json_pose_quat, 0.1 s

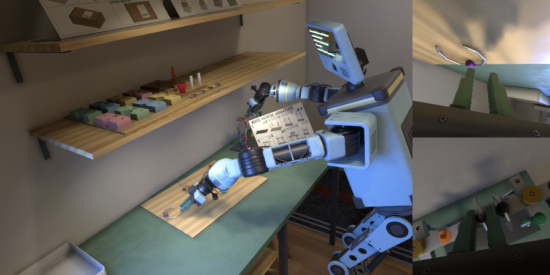R 800 -315 224, 63 -15 -76, -23 -97 1, 15. L 661 523 58, 56 54 -62, -70 72 0, 20. Base. Camera -247 1324 916, 61 -69 -40, -78 -62 -12
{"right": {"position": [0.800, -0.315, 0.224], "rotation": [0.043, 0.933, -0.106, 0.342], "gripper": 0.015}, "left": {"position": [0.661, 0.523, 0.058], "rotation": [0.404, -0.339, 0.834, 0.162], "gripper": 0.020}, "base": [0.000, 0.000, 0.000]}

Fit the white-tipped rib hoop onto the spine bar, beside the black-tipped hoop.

{"right": {"position": [0.801, -0.315, 0.224], "rotation": [0.044, 0.932, -0.105, 0.343], "gripper": 0.025}, "left": {"gripper": 0.024}}
